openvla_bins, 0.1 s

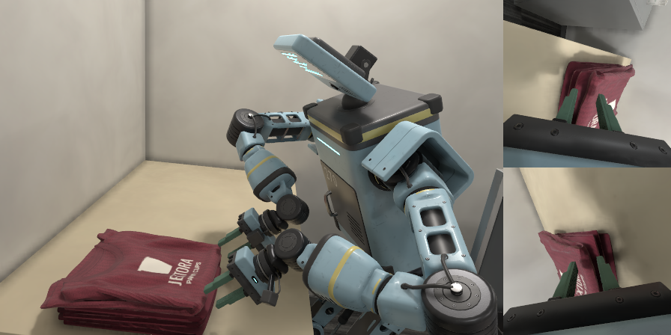R -65 218 1005, -82 52 23, 57 80 21, 34. L -79 280 819, -82 53 23, -57 -79 -21, 34. Base. Camera 617, 9 -95 -31

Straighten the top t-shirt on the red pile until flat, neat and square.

130 128 128 128 128 128 80 130 128 128 128 128 128 78 128 128 128
